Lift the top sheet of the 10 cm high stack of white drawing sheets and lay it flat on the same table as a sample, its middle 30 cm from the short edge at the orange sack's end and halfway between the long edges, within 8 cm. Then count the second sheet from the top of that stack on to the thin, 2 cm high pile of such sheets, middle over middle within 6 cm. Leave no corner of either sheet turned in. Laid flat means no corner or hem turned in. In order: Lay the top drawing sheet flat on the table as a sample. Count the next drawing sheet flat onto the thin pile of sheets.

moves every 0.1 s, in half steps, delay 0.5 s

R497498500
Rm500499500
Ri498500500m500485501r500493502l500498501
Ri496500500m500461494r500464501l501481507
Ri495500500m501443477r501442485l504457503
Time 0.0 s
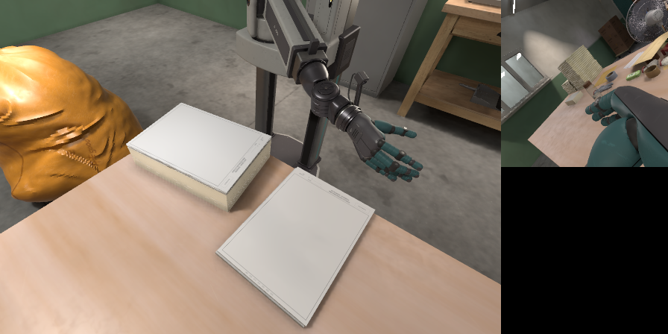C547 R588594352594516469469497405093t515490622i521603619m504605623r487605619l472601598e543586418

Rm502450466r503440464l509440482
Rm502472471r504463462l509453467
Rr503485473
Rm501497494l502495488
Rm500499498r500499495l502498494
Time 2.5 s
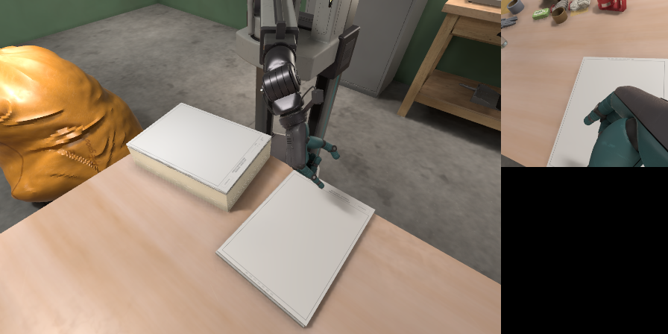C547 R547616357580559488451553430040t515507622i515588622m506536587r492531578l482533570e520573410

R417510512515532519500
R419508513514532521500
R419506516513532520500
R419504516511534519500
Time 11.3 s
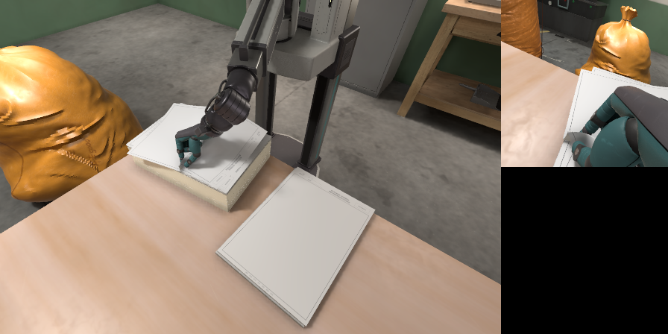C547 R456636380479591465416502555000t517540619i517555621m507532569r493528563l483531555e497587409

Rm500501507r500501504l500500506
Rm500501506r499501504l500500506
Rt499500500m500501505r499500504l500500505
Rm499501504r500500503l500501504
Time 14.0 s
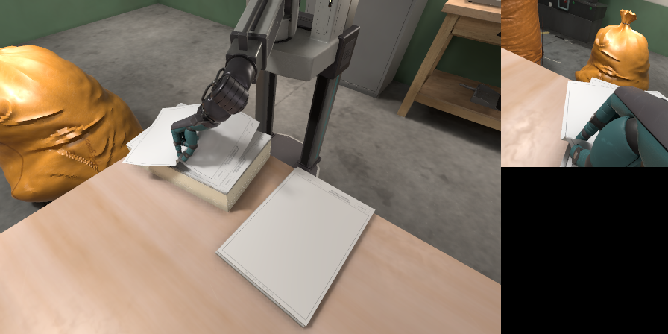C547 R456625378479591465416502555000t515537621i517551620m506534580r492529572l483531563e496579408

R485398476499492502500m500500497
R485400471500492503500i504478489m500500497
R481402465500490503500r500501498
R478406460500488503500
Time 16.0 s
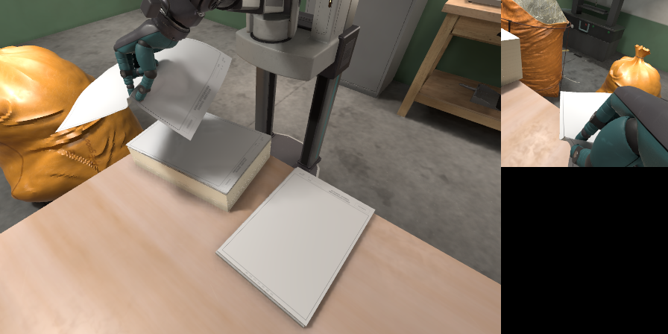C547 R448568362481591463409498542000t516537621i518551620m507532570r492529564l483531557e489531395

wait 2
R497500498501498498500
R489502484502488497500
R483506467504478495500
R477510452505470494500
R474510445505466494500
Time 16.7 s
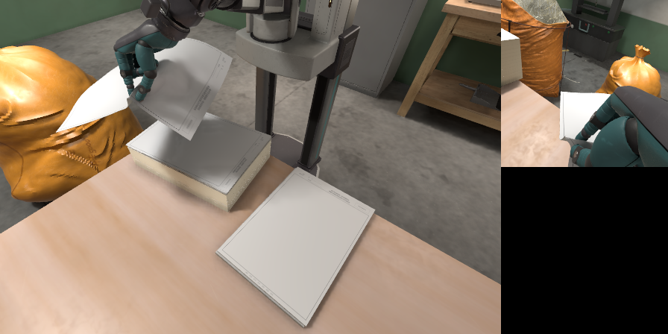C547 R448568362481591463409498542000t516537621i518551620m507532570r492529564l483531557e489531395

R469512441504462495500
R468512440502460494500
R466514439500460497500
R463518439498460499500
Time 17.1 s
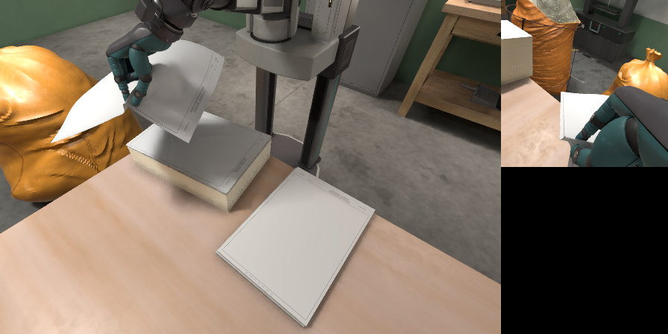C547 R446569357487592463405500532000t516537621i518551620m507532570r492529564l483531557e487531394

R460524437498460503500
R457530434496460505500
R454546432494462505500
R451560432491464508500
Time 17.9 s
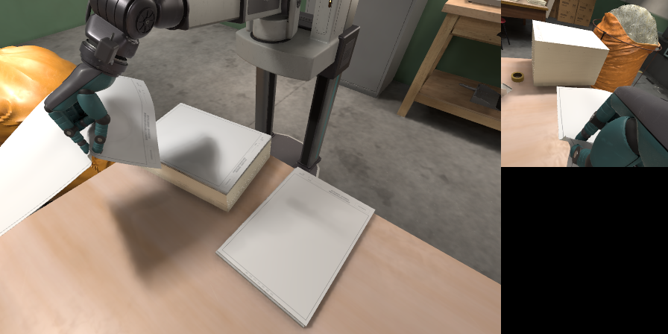C547 R433577331509594466403501477000t516537621i518551620m507532570r492529564l483531557e466535382

R488608466495492506500
R496610469496494505500
R505612474
R508612476499498502500
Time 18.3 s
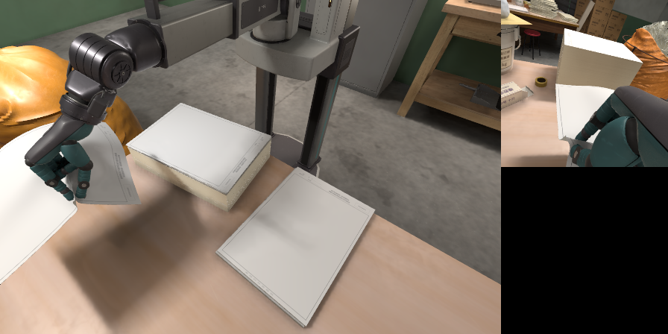C547 R425593318510593463410493457000t516537621i518551620m507532570r492529564l483531557e455550375

R514612478499498502500
R519610479
R522604481497498500500
R522594484
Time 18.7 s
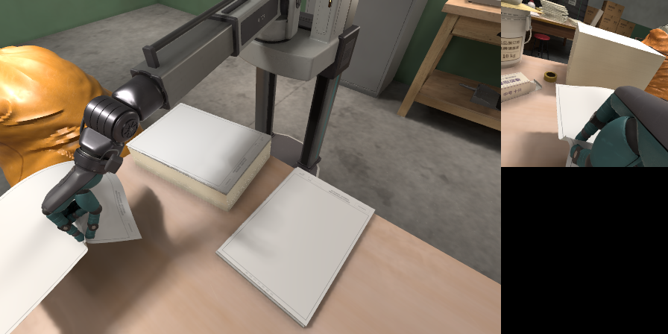C547 R423616310509592461413489453000t515537621i518551620m507532570r492529564l483531557e452571369

R519578489500498500500
R515562491
R513548493
R509536495
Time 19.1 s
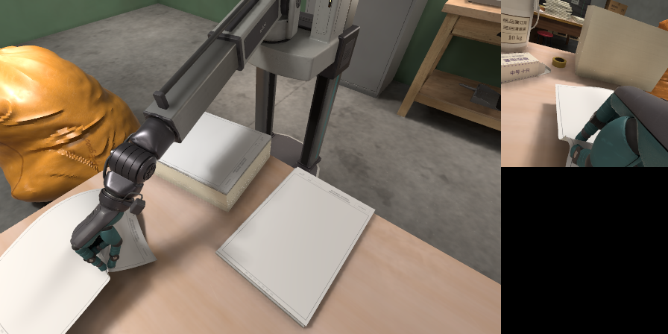C547 R427639305509592461413488452000t515537621i518551620m507532570r492529564l483531557e454592365

R505522496
R501508498498498499500
R499500502
hold
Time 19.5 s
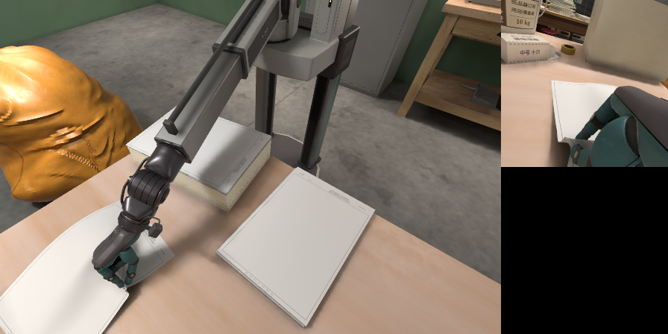C547 R431655303509591461414488451000t515537621i518551620m507532570r492529564l483531557e457607362

hold
hold
Rt502519492i503482492m500501501l500500501
R497498500t501502498i500501500m500501507r499500503l500501504
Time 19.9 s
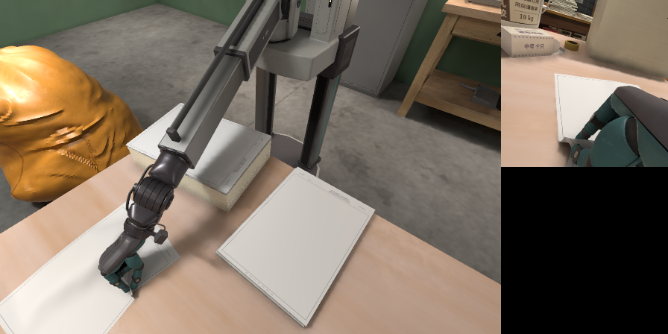C547 R432658302510591461414488450000t515537621i518551620m507532570r492529564l483531557e458611361

R497496500t500480501i498526503m499503513r499501506l500501510
R499496502t500470501i498536503m499504511r499502511l499500509
R499496502t500469500i498535500m500503509l500500507
R500496500t499479499i499516499m500501505r500501506l500501503
R498496499t500487498i499503500r500501503l500501503
Rt501493498l500501504
R499496502t500501500
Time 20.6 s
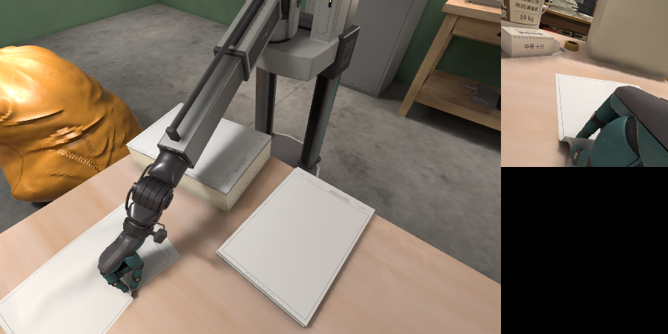C547 R432658302510591461414488450000t515533621i517559621m507533577r492529568l483531560e458611361

R499494502t499506501i500499500
R499490502
R497486500
R497474500500502500500
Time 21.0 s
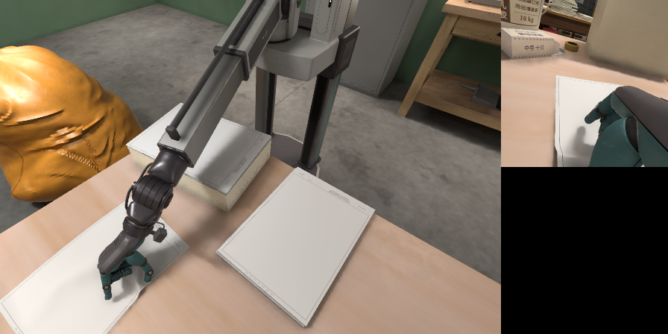C547 R432657302510591461414488450045t515503621i515590622m506536586r492531577l482532567e458610362

R499462502
R502450507501504498500
R507440513502506497500
R514430528505510494500
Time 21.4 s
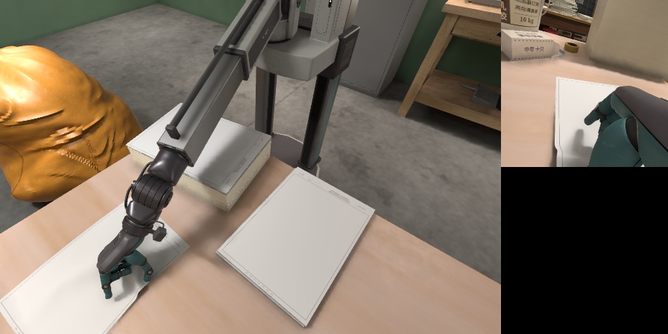C547 R432656302510591460414488450042t515505622i515588622m506536586r491532578l482532570e458609362

R521424544505516491500
R530426563507524488500
R536434578509530489500
R539448588509534489500
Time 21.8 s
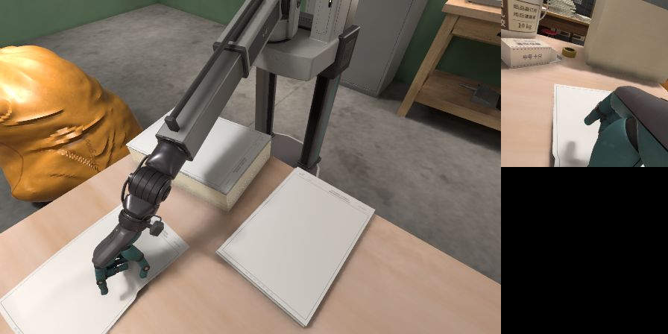C547 R432649303510591461414488451041t515506622i515588622m506536586r491532578l482532570e458603362

R536458591509536489500
R532468593507538490500
R529476593506538492500
R527480594504538495500
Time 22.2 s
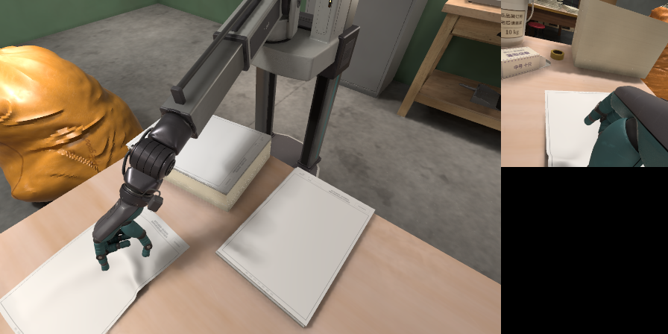C547 R437634311511592462408495461041t515506622i515588622m506536586r491532578l482532570e464588368

R524484594504538498500
R521492591503538500500
R519496590502538501500
R516500591500538503500
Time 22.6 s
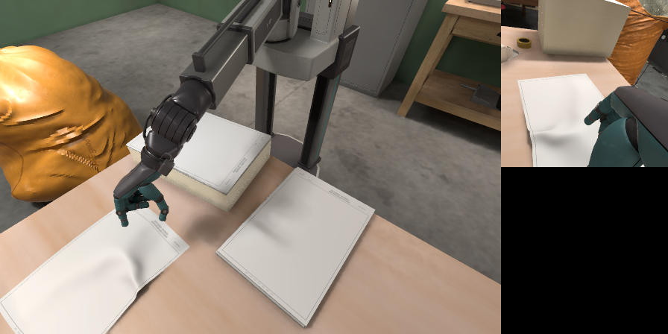C547 R445625330509593464401504486041t515506622i515588622m506536586r491532578l482532570e475577379

R516504591502540504500
R513512588501538506500
R512520583498536509500
R508530572498530509500
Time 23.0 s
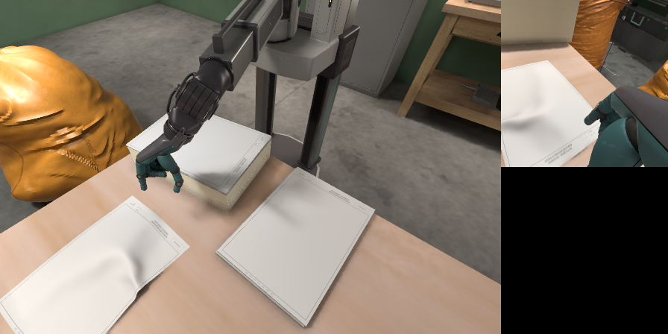C547 R450621349501593464401506513041t515506622i515588622m506536586r491532578l482532570e484573392

R506540555498522506500
R503544535499514504500
R503540520
R498524509
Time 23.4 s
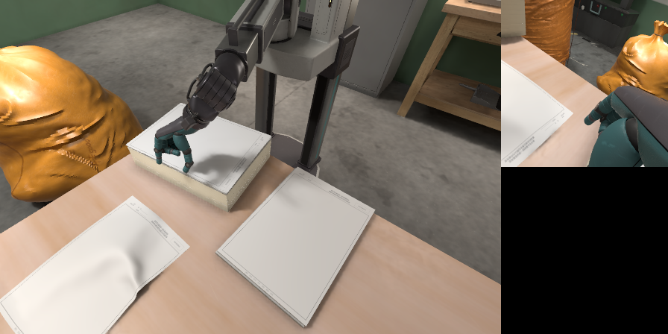C547 R453622368489593465408504539041t515506622i515588622m506536586r491532578l482532570e491574402

R498510503501502498500
hold
hold
hold
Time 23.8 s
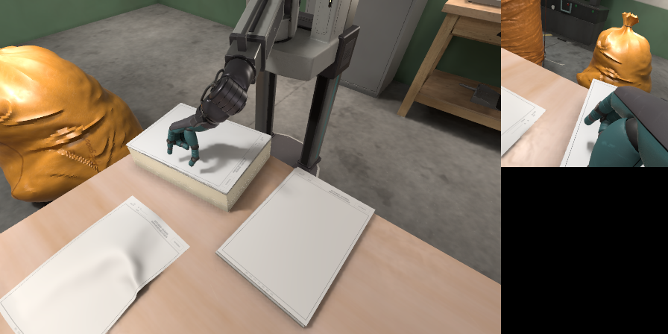C547 R454629380478591465416500554041t515506622i515588622m506536586r491532578l482532570e496582410

R497504500498498499500
R497510500497496498500
R497512500498496496500
R498512499
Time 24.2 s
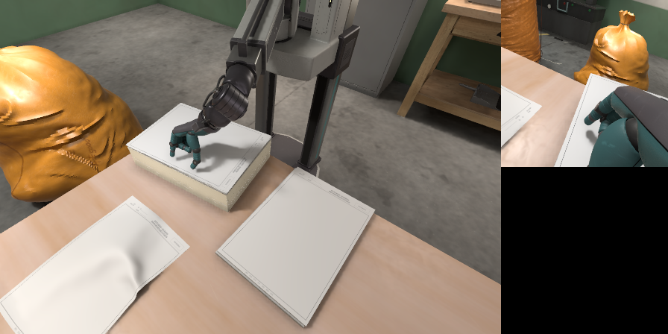C547 R455633381478591466417500555041t515506622i515588622m506536586r491532578l482532570e496584410

R500512500
R499512502
R497512500
R497512500
R497500500t500501500
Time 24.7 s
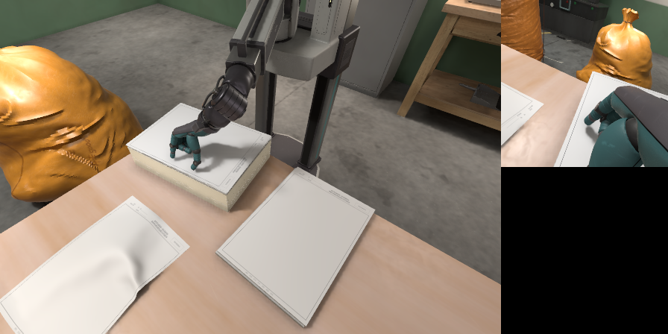C547 R455634381480591464415502553041t515506622i515588622m506536586r491532578l482532570e495585411

hold
hold
Rt499501500
hold
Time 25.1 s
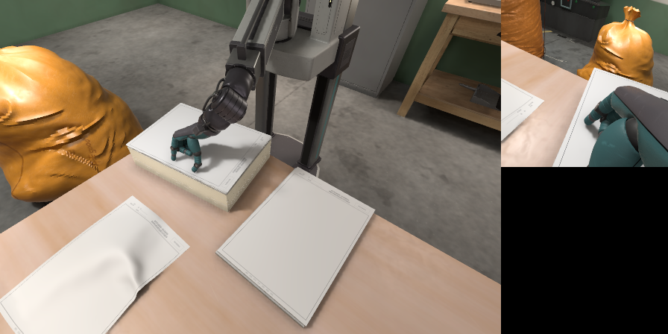C547 R455636381480591464415502553041t515506622i515588622m506536586r491532578l482532570e495587411

hold
hold
R498504499
R498506499
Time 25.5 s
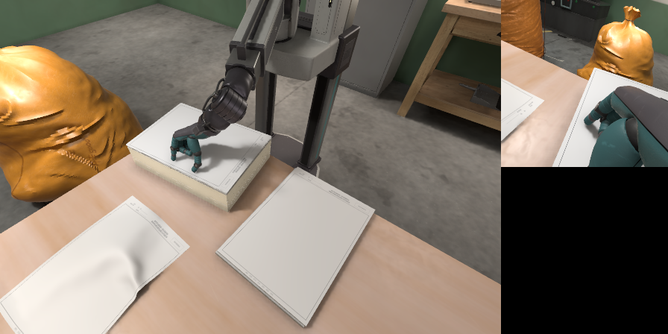C547 R455636381480591464415502553040t515507622i515588622m506536586r491532578l482532570e495587411

Rt499502501
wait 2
R496506499i500489501
Rt500506500i500486501
Rt500509500i500484501
Rt500511499i500499500
Rt500508499i501492500
Rt501526496i503473497m500499497r500499496l501500498
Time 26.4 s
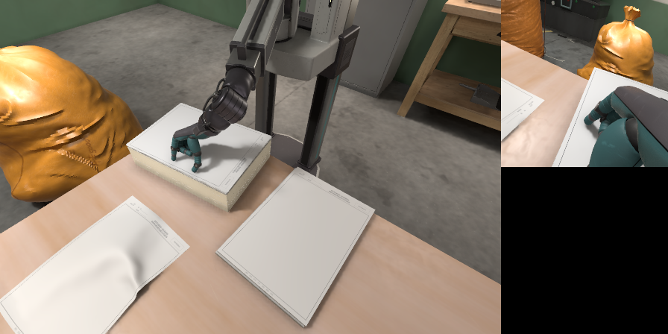C547 R455636381480591464415502553040t515507622i515588622m506536586r491532578l482532570e495587411

Rt502542487i505454487m500498496l501499496
R498504499t503542484i505453482m500498496r500499496l502499496
R498504499t503535483i505463480m500498496r500499496l502499496
Rt502523489i504473484m500498496r500499496l501499496
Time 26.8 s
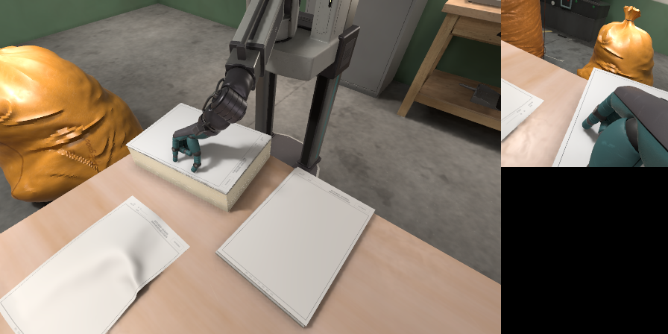C547 R455636381480591464415502553035t516508622i515581623m506536586r491532578l482532570e495587411

Rt502524488i505472484m501499496r500499496l501499496
Rt502525487i505471483m501499496r500499496l501499496
Rt503525486i506469482m500499496r500499496l501500497
Rt503527484i507467480m500499496r500499496
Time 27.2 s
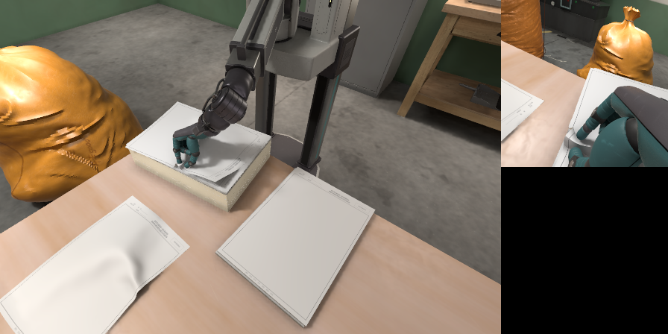C547 R455636381480591465415502553000t518537616i518554620m506534583r492531575l483531566e495587411

Rm500499496r500499496l500501499
Rt503528486i507467481m500500497r500500496l500501499
Rt502523490i506472485m500500497r500500496l500501498
R497498500t501517495i504478490r500500496
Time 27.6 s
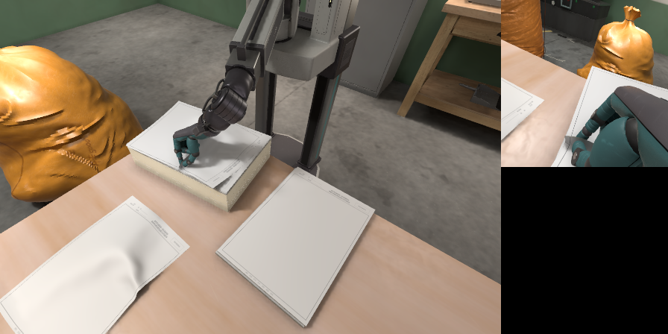C547 R455637381480591465415502553000t518540617i518553620m507532578r492529570l484530561e495587411

R497488498m500501498
R495474494m500501498
R495460494
R496448492
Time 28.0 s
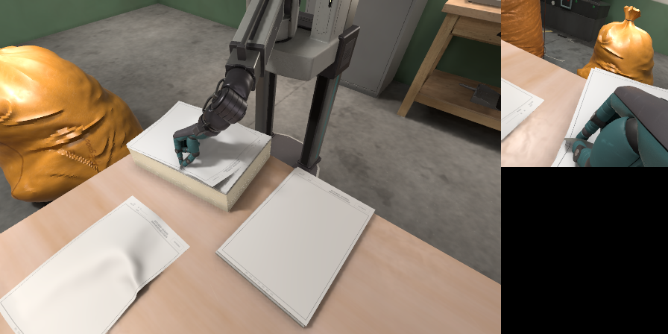C547 R455637381480591464415502553000t517540617i517553620m507531573r492528567l484531558e495587411

R496434489t501515494i504477490
R496422489500498503500
R499410489
R501402488
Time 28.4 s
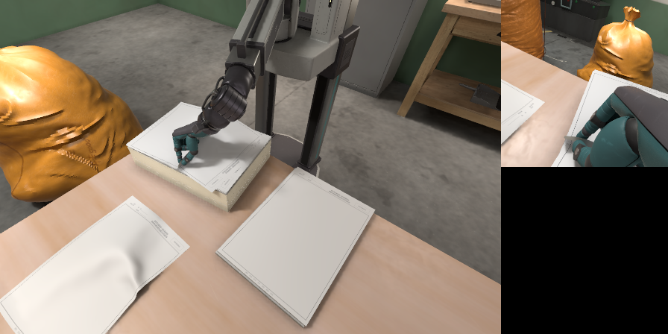C547 R455634381480591464415502553000t517542618i517555621m507532570r492528564l483531556e495585411

R503398487500496500500
R505396486500494500500
R509398485499494502500
R512400484500492503500
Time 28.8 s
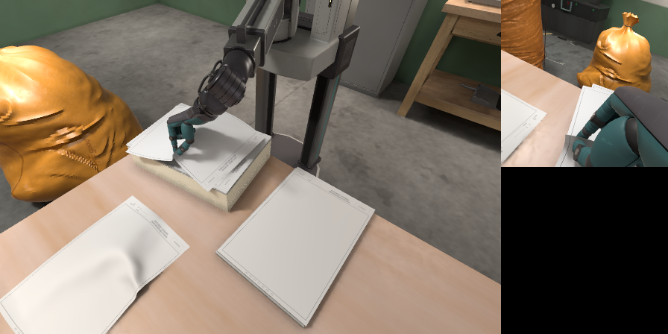C547 R454620379480591465415502553000t517542619i517556621m507532570r492528564l483531556e495574409

R516400482500490503500
R520402477500490503500
R522412474500488503500
R519426475500488503500
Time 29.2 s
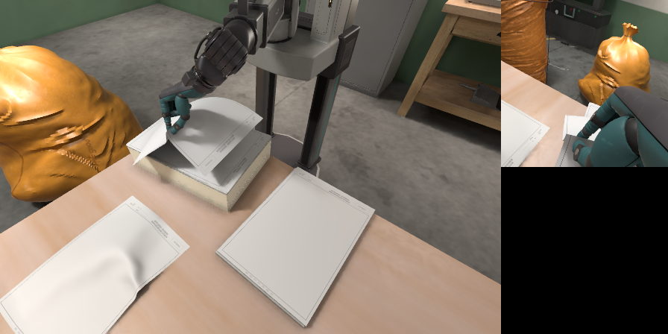C547 R455599376480591464414501551000t516542619i517556621m507532570r492528564l483531556e496557407

R511454483
hold
hold
hold
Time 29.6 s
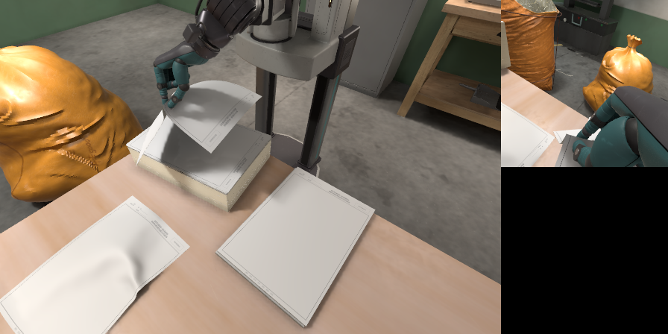C547 R460578372481591463411500545000t516542619i517556621m507532570r492528564l483531556e499540405

hold
hold
hold
R497500500
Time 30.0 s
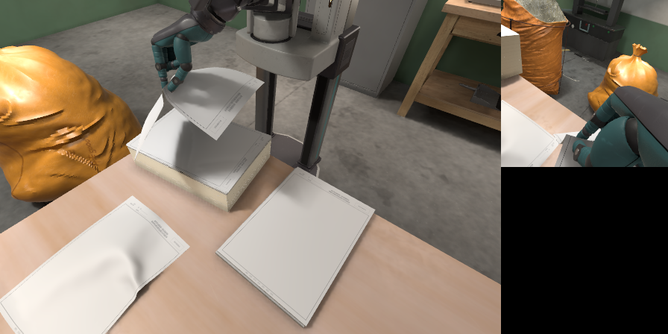C547 R463568369482591463409498540000t516542619i517556621m507532570r492528564l483531556e502532403

hold
hold
hold
hold
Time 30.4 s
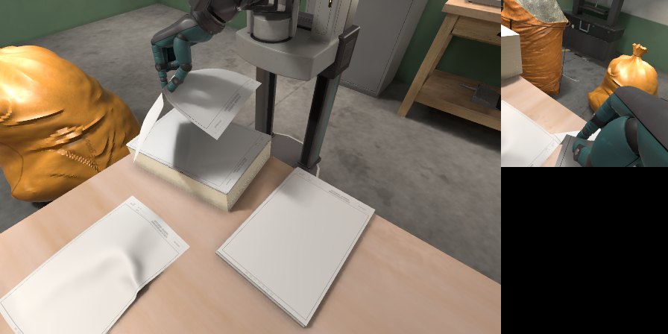C547 R463568369482591462409498540000t516542619i517556621m507532570r492528564l483531556e502532403

hold
hold
hold
hold
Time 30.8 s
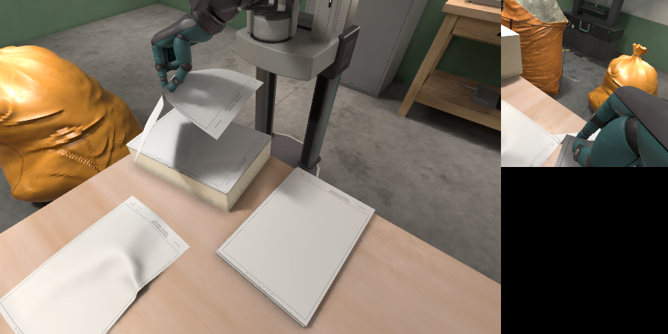C547 R463568369482591462409498540000t516542619i517556621m507532570r492528564l483531556e502532403

hold
hold
hold
hold
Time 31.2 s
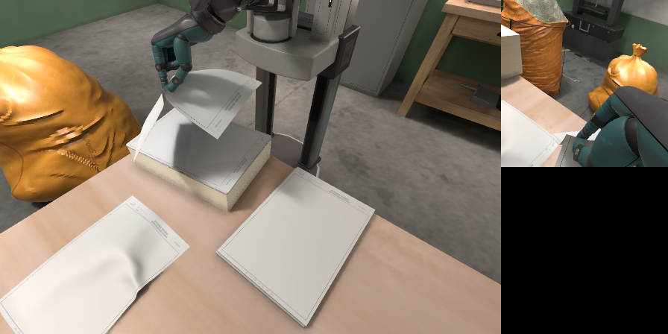C547 R463568369482591462409498540000t516542619i517556621m507532570r492528564l483531556e502532403

hold
hold
hold
R521500483501488498500
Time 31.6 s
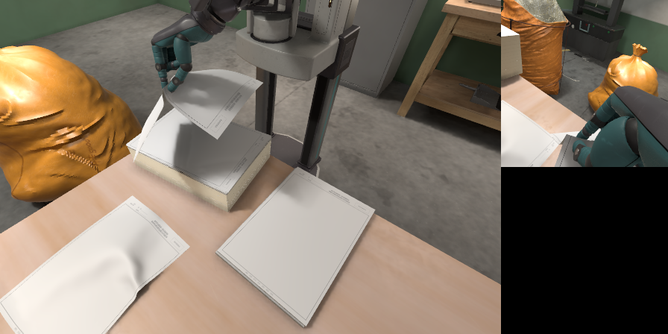C547 R463568369482591462409498540000t516542619i517556621m507532570r492528564l483531556e502532403

R544500466501476498500
R565500454502468501500
R577502448502464501500
R584504446502462501500
R587506449502462501500
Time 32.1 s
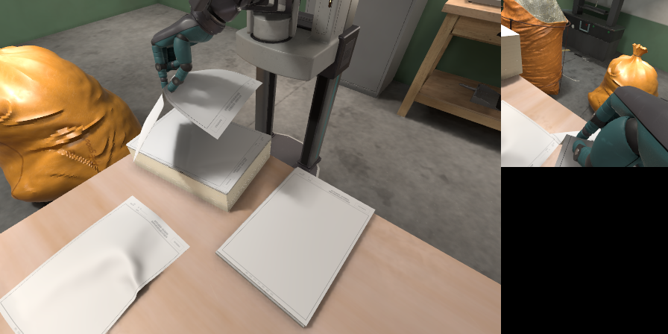C547 R463568369482591462409498540000t516542619i517556621m507532570r492528564l483531556e502532403

R591510451502460501500
R594514453500460500500
R597520456499460502500
R597524459499462504500
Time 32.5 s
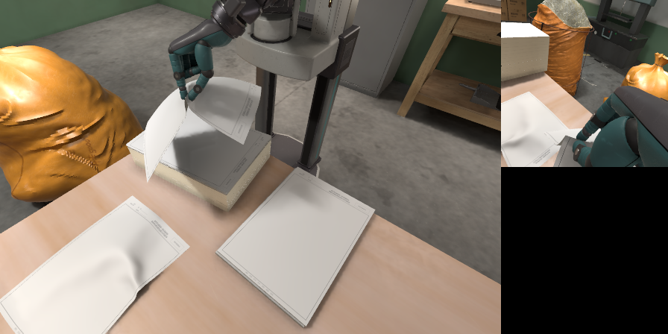C547 R476568360489591461402497521000t516542619i517556621m507532570r492528564l483531556e511532401

R598532462499464504500
R596540463499466502500
R593548468499468502500
R589556470498470503500
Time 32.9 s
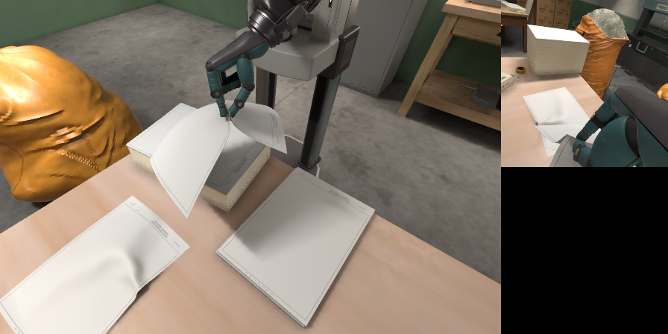C547 R496570350498592460400495493000t516542619i517555621m507532570r492528564l483531556e523534399

R582566472498474503500
R577576476499476502500
R567584478497480500500
R560590481497484500500
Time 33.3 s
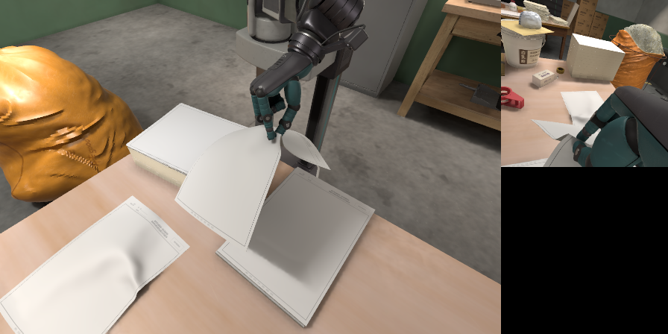C547 R517576342505592461406492468000t516542619i517555621m507532570r492528564l483531556e536540398

R553598483500488500500
R547600485500492500500
R540602488500494500500
R535604491498494499500
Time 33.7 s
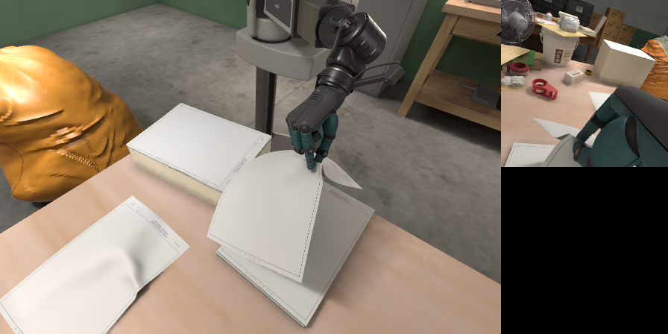C547 R536590336510592461414489451000t516542619i517555621m507532570r492528564l483531556e547552396

R533606493
R532606494501496498500
R526600495
R524592498
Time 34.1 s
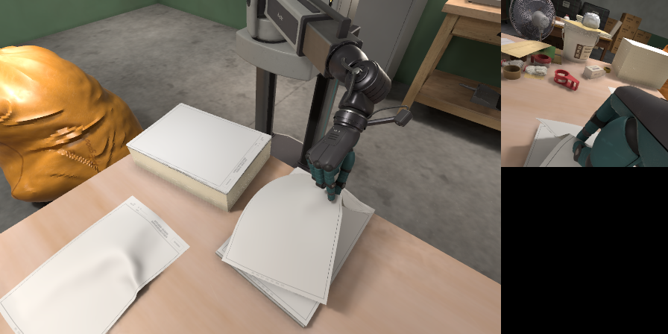C547 R548610332512592462419487443000t516542619i517555621m507532570r492528564l483531556e554569394

R520576500500498500500
R516562499
R510548500501498498500
R508536499
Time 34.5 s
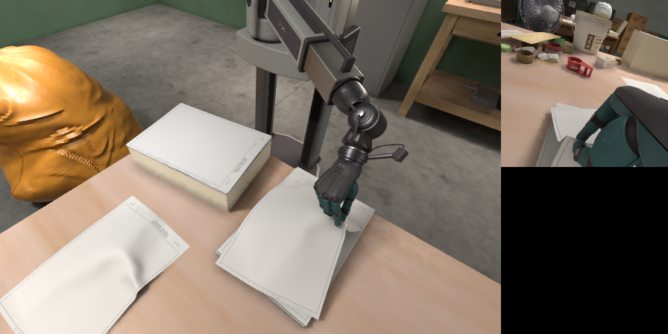C547 R556632330514591462420487441000t516542619i517555621m507532570r492528564l483531556e560587392

R504522501
hold
hold
hold
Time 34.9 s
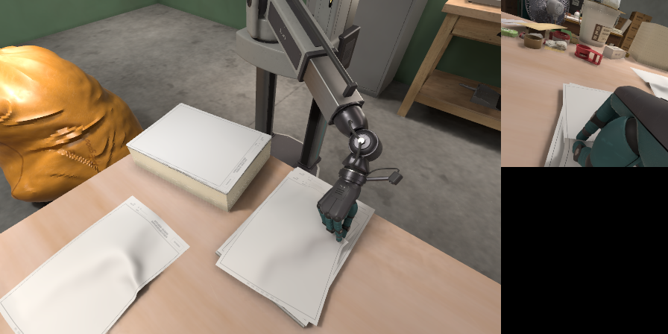C547 R561649330514591462421487440000t516541619i517555621m507532570r492528564l483531556e564602391

hold
R498498499
R498496499t501508497i503486495m500500503r499501501l500500502
Rt499487503i499509502m500501510r499501505l500500509
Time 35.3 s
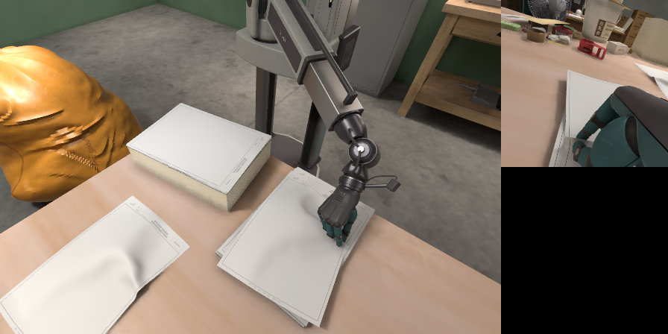C547 R562654330515592463422488439000t516541619i517555621m507532570r492528564l483531556e565606391

R497496500t499469503i498528502m500502511r499502511l500500512
R497496500t499466502i497533501m500503509r500502509l499501511
R497494500t499476500i498524499m499503508r500502506l499501507
Rt500490499i500509499m499501505r500501503l499501504
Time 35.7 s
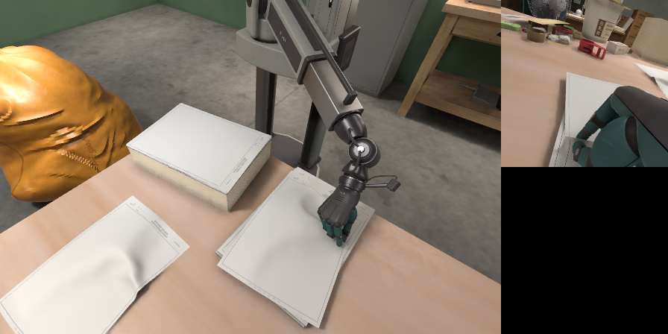C547 R562654330515592463422488439000t516541619i517555621m507532570r492528564l483531556e565606391

R498496499t500498500m500501504
R498496499l500501502
R497494500
R497492500
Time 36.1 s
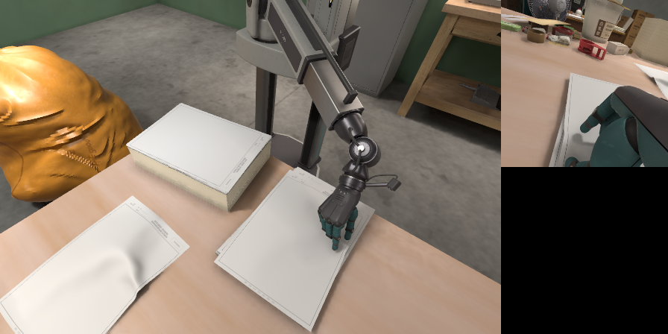C547 R562653330515592463422488439026t515516623i516579623m507534581r491530575l483531566e565605391

R498486499
R498474499
R497462498
R496448495
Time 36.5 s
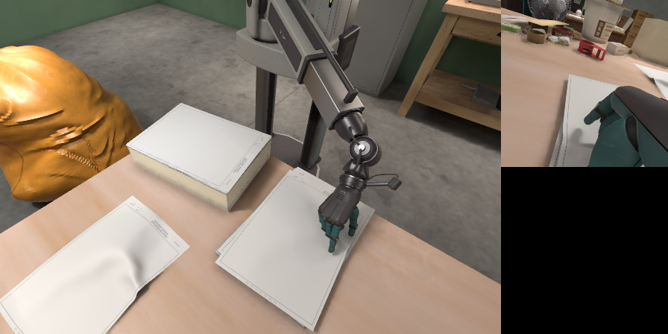C547 R562653330515592463422488439041t515507622i515588622m507536586r492531578l481532570e565604391

R493436492
R491422488
R487410485
R483402479
